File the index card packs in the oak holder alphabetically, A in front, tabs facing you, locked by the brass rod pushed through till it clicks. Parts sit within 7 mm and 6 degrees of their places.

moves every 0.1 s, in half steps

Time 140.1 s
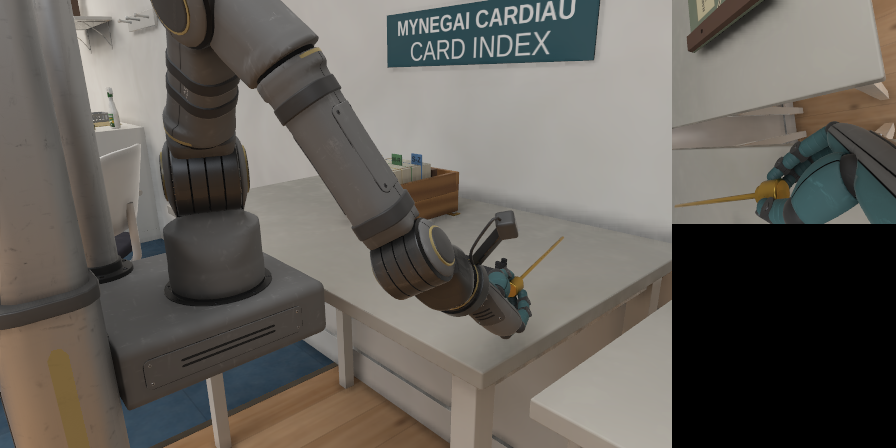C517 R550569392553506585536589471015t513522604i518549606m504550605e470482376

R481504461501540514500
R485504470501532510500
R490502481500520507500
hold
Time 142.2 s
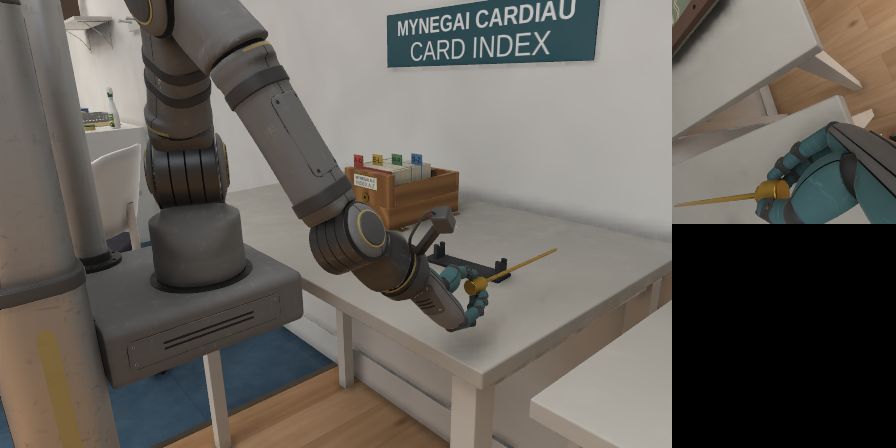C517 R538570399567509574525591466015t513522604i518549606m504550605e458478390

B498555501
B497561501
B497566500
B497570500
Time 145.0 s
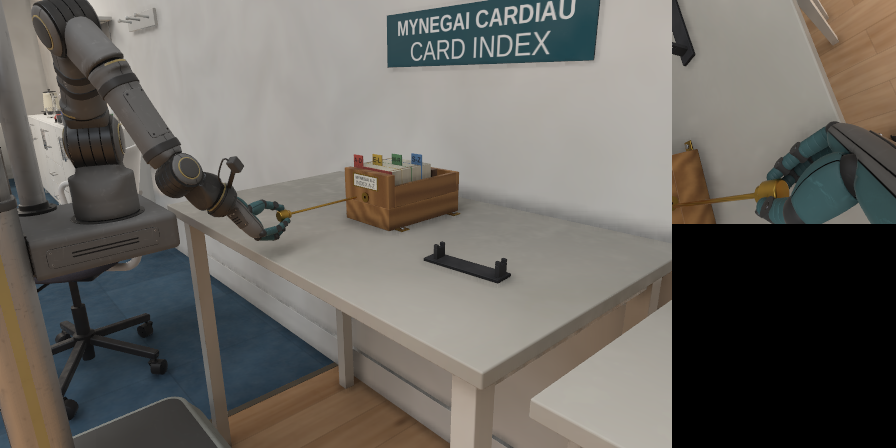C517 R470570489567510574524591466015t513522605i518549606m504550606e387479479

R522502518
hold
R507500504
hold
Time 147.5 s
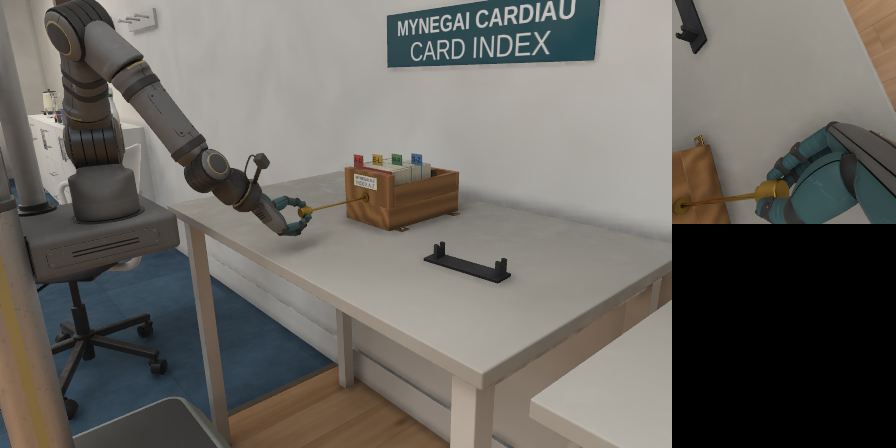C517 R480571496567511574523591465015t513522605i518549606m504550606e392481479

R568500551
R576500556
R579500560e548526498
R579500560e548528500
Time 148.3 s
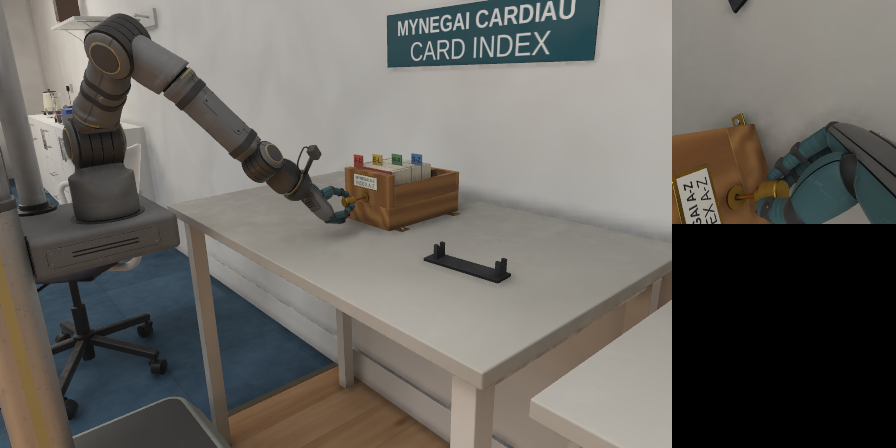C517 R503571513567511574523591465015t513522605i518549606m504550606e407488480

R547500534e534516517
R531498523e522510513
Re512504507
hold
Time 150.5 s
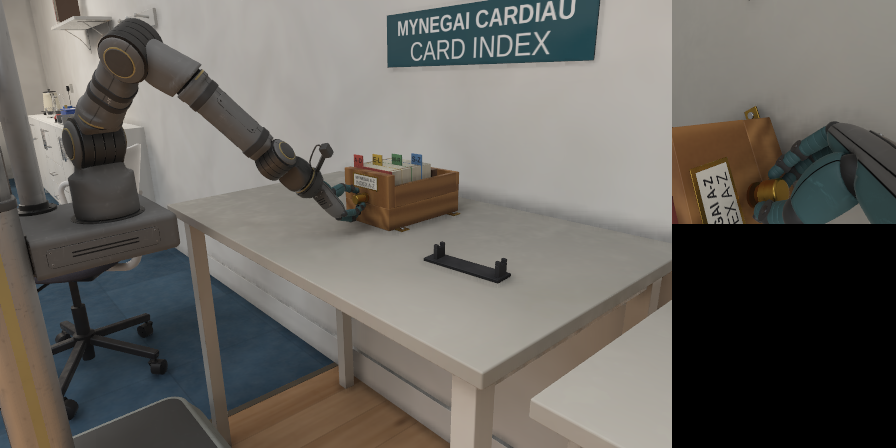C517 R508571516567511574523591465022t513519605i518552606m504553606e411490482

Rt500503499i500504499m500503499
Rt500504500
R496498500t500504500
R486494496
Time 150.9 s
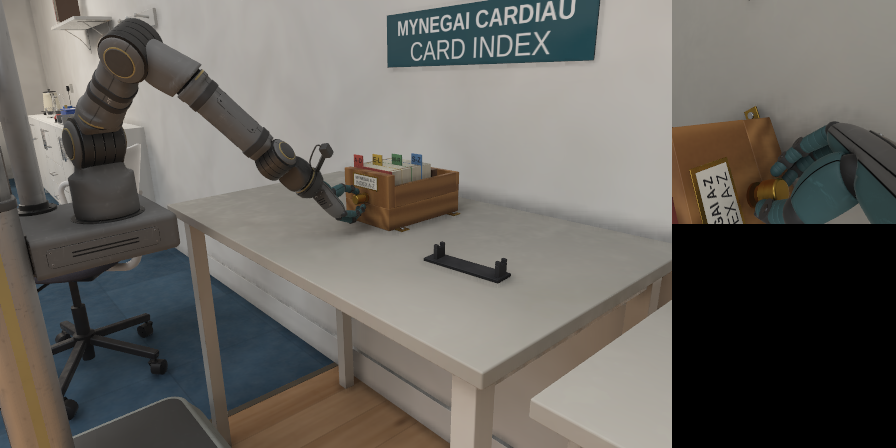C517 R508571516567511574523591465023t513520605i518556605m504556605e411490482

R478494490
R472494484
R474496485t500506500i499495500m500496500
R482498487
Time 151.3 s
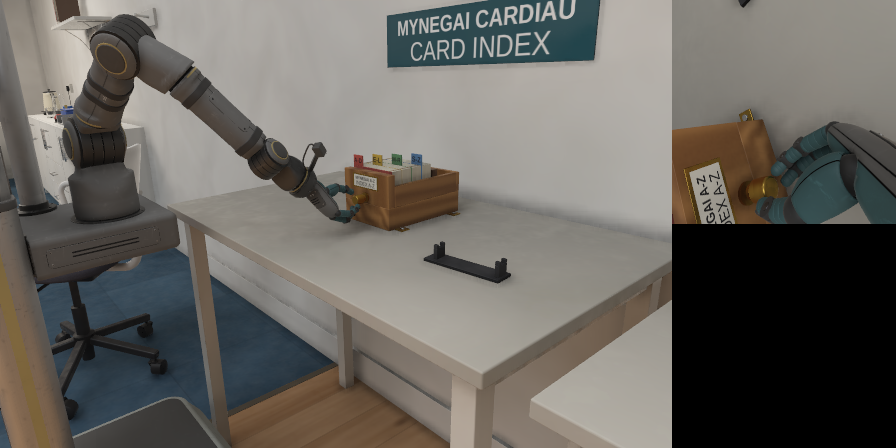C517 R504570514567511573523591465020t513523605i518556605m504556605e408488481

R490500494499498502500i500494500m500495500
Rt500505500i500494500m500495500
R502500501t499505500i500494500m500495500
Rt499505500i500494500m500495500
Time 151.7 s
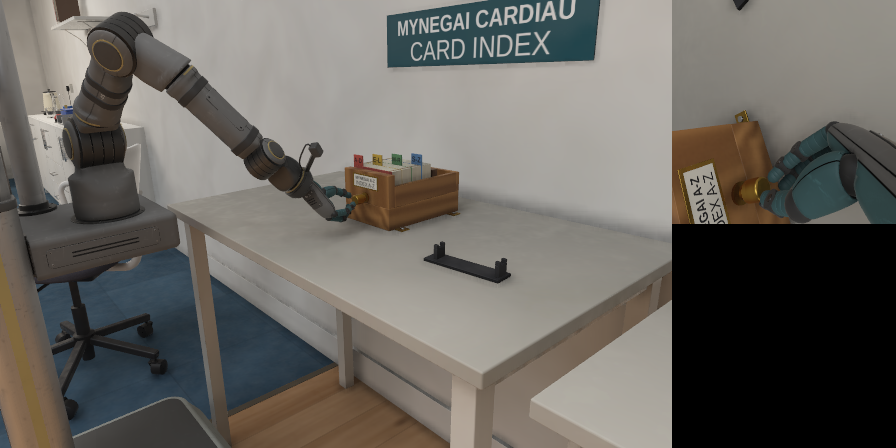C517 R503570513566512574523591465007t513530605i518549606m504550605e407487482

R504500505t500505500i500494500m500495500
R506500506t500506500i500495500m500495500
R509500508i500496499m500495500
R513500510t500504499i500495499m500499500
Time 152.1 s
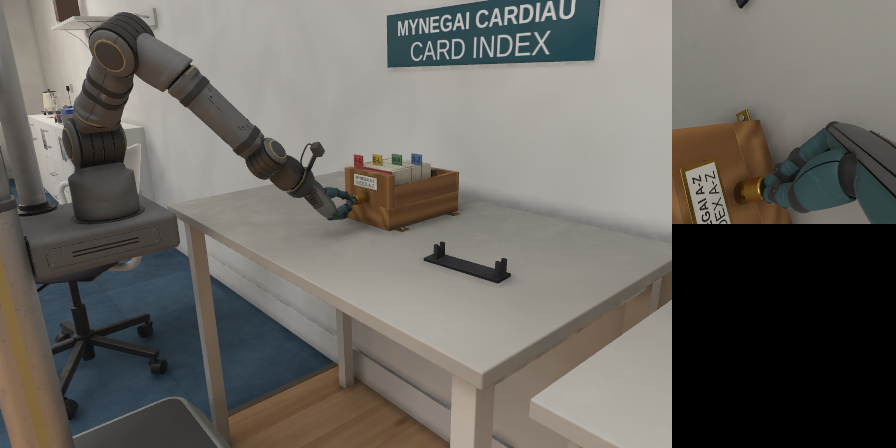C517 R503570514566512574523591465000t513534605i518544606m504545605e408488482

R515500511t501510496i499493497m500497498
R516498512t501505498i500497499m500499499
R520498517i500498499m500499500
R523498520t503512496i500494498m500498499
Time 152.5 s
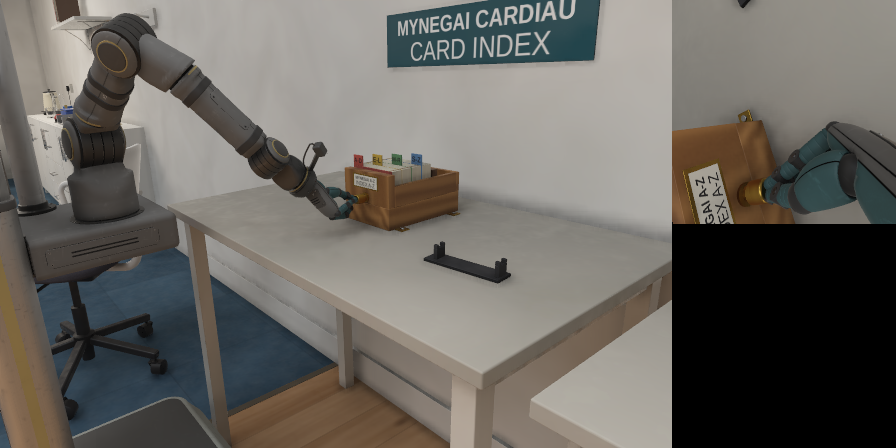C517 R504570514566512574522591465000t511535605i518541605m504543605e409488483

R524500523t504518493i499490496m500495498
R525500524t504519493
R525500524t504513496i499495498m500498499
Rt505508498i499501500m500498499
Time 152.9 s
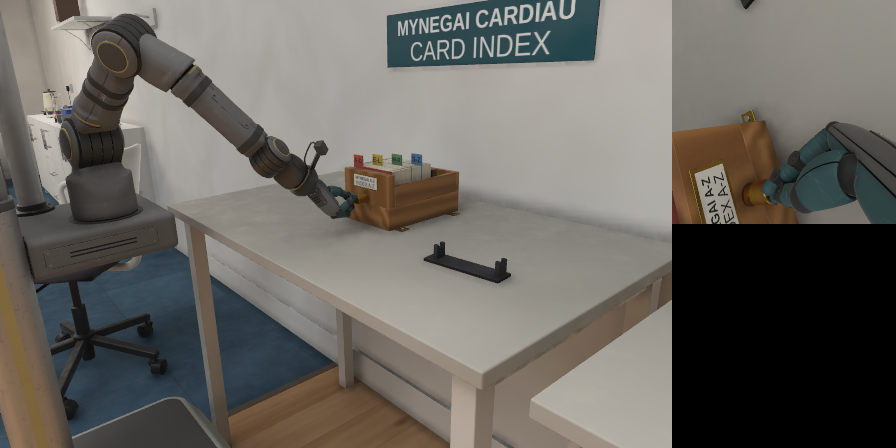C517 R505569514567512574523591465000t508537604i518535603m503543605e410488483

R523504525500500500500t506506499i499503501
hold
Rt506506499i500503501m501498499
Rt507510497i500499500m501496499
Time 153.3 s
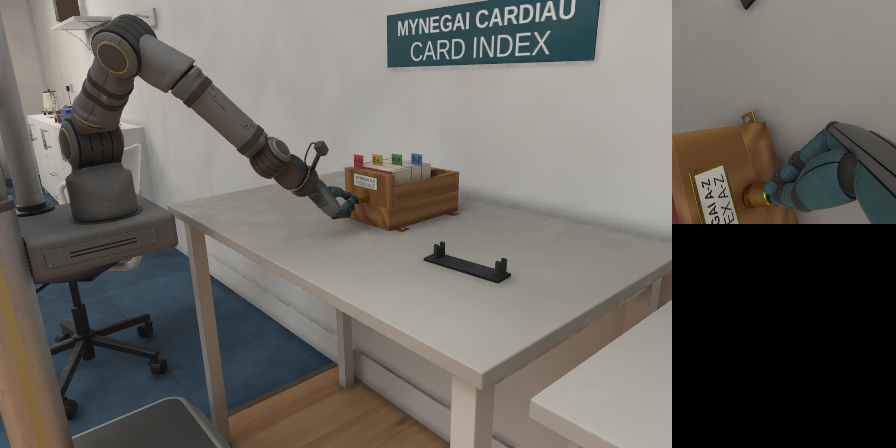C517 R505569514567512574523591465000t507536604i517537603m503544605e410488483

hold
R516504523t507511497
R508502518t507510497
R493502508
R478502494t506510497e476496481
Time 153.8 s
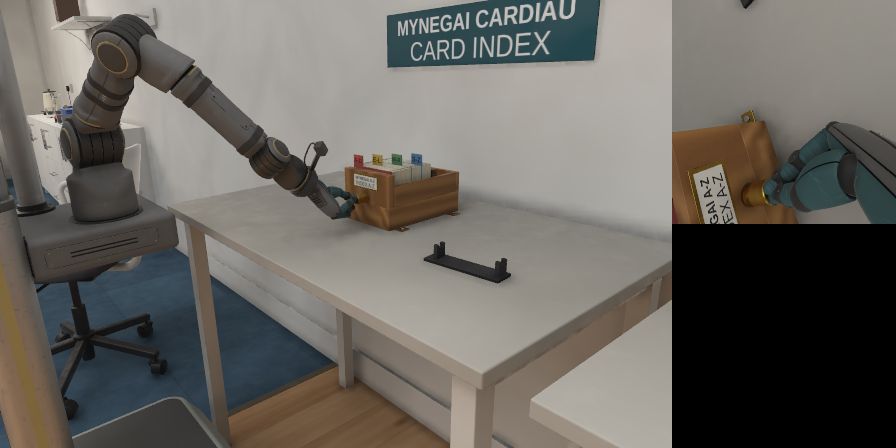C517 R505569514566512574523591465000t508536604i517537603m504543606e409488483

R460500477t505507497i500501500m500498498e464488482
R441494459t504498499i500508501m500504499
R429484447t503496500i500508501m500502499
R428478449t503489501i501514502m500508500
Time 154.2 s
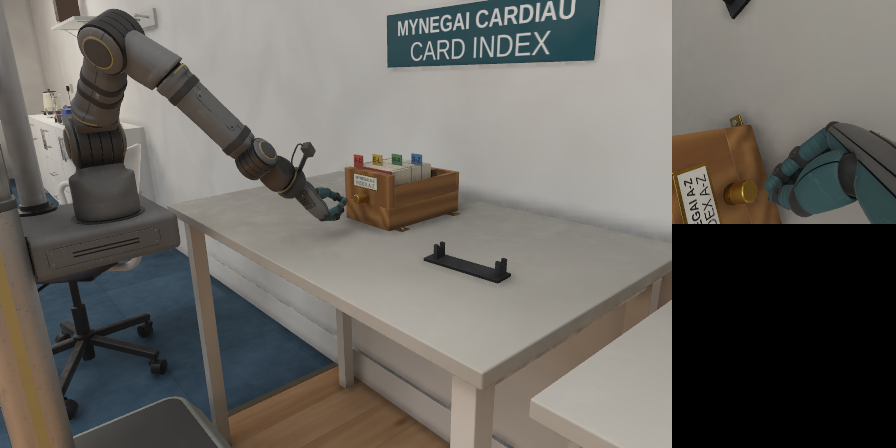C517 R498569510567512574523591465000t509536603i517541604m504546605e403485480

R436478456t503485501i500517501m500512500
R450480466t502485500i500515500m500514500
R467488476t501490500i500510500
hold
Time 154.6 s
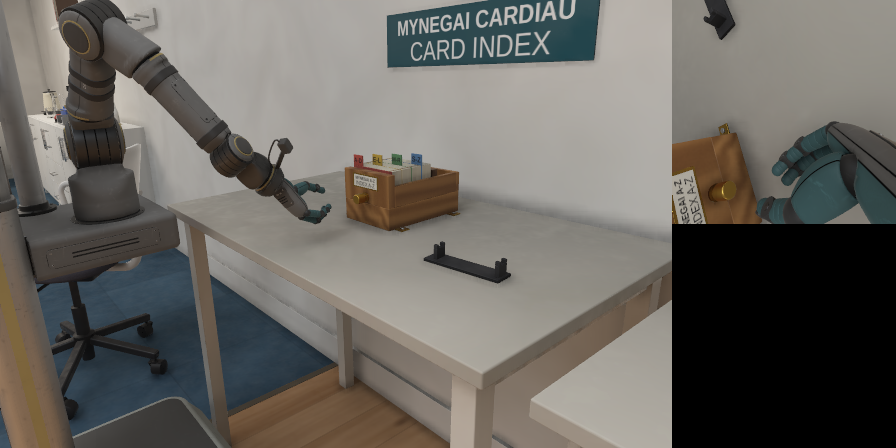C517 R489566503567512574523591465026t513520604i518559605m503559605e396480483

R494498494
hold
Rt500499500
hold
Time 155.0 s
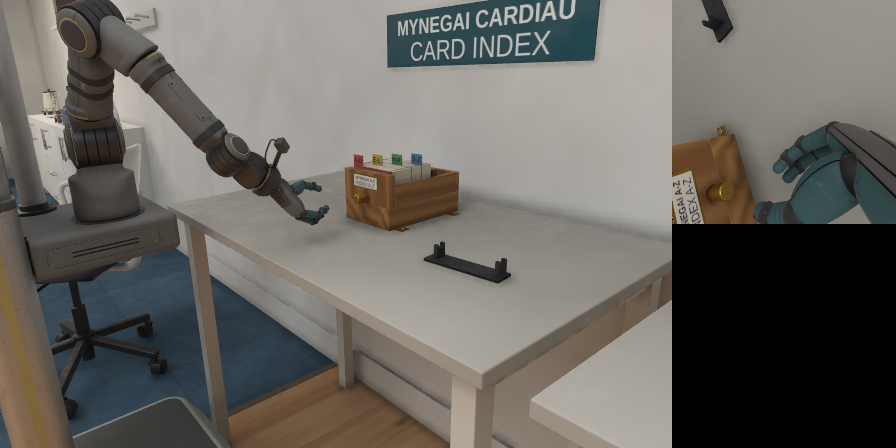C517 R488565502567512574523591465030t513518604i518560605m503561605e395480483

hold
hold
hold
hold
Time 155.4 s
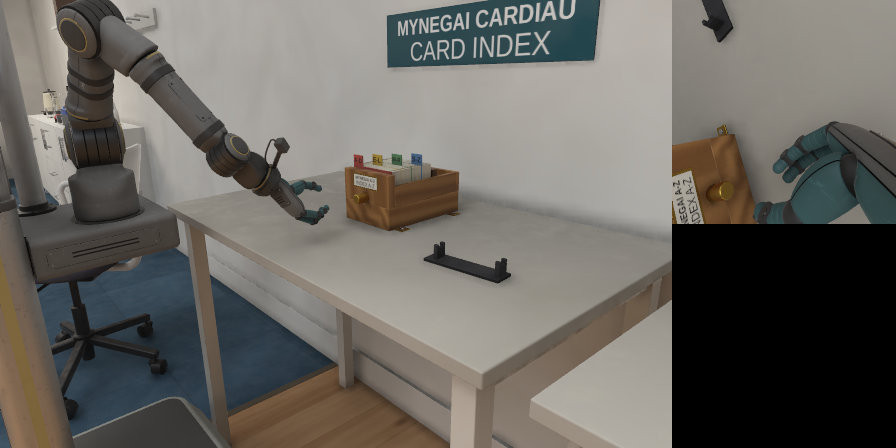C517 R488565502566512574523591465030t513518604i518560605m503561605e395480483

hold
hold
hold
hold
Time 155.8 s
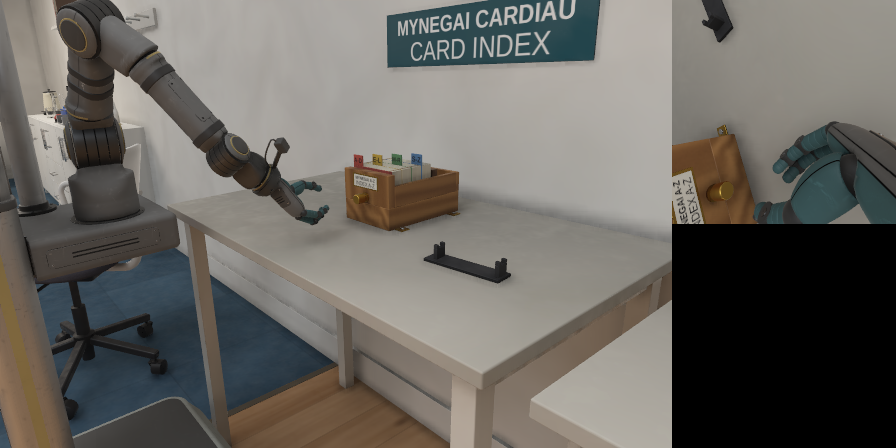C517 R488565502566512574523591465030t513518604i518560605m503561605e395480483

done
